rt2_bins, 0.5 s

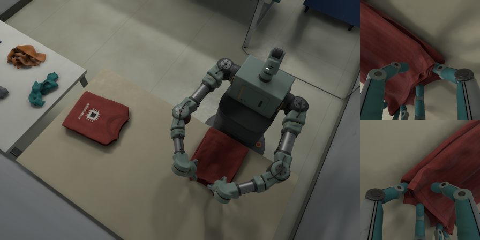R 566 -74 44, -31 13 -94, -45 85 27, 49, tips 0 -33 147, 28 16 146, -28 16 147. L 559 95 44, -31 -15 -94, 42 86 -27, 49, tips 0 32 147, 28 -16 147, -28 -16 147. Base. Camera 958 76 1506, -38 -24 -90, -57 82 2

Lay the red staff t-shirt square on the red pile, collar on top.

0 144 128 128 129 113 128 165 128 128 128 128 128 128 128 128 128 144 128 128 128 114 128 166 128 128 128 128 128 128 128 128 128 128 128 128
